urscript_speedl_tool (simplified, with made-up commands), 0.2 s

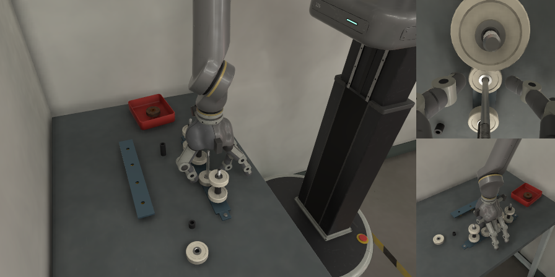R 13 593 584, 0 100 0, 94 0 35, 52, tips 0 -39 175, 30 102 172, 0 37 177, -30 102 173. Base. Camera 629, 2 63 77, 100 -2 0

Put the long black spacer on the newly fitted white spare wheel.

speedl(in_tool([-0.003, 0.001, -0.143, 0.00, 0.00, 0.00]), a=5)
rq_move(161)
set_thumb([0.000, 0.000, 0.000])
set_index([0.000, 0.052, -0.035])
set_middle([0.000, 0.000, 0.000])
set_ring([0.000, 0.052, -0.036])
set_base([0.000, 0.000, 0.00])
